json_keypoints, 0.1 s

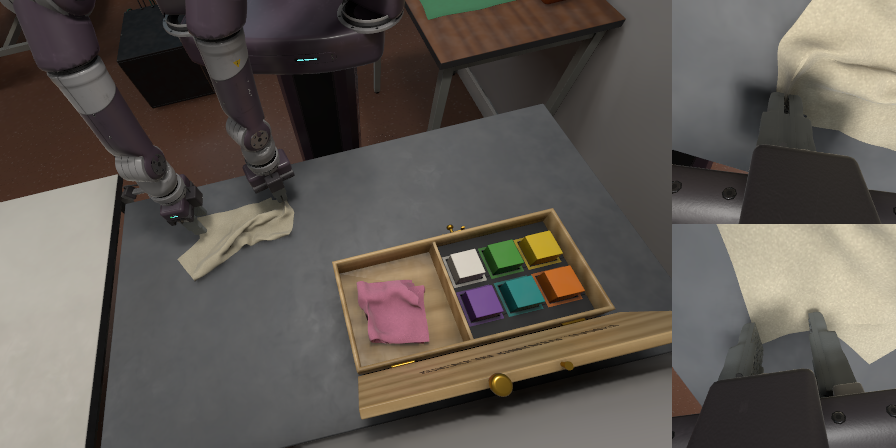R 412 -193 808, -1 0 -100, 95 30 -1, 40. L 325 -11 805, 0 1 -100, 56 -83 -1, 2. Base. Camera 732 252 1475, -45 -15 -88, -13 99 -10
{"right": {"points": [412.5, -193.2, 927.5, 383.2, -202.5, 807.7, 440.4, -184.4, 807.3]}, "left": {"points": [324.9, -12.1, 924.7, 330.7, -20.3, 804.6, 318.5, -2.0, 804.8]}, "base": [0.0, 0.0, 0.000]}

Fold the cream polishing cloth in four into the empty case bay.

{"right": {"points": [412.2, -193.4, 922.5, 382.9, -202.6, 802.7, 440.2, -184.6, 802.4]}, "left": {"points": [324.8, -12.2, 924.7, 330.1, -19.5, 804.6, 319.0, -2.9, 804.8]}, "base": [0.0, 0.1, 0.000]}
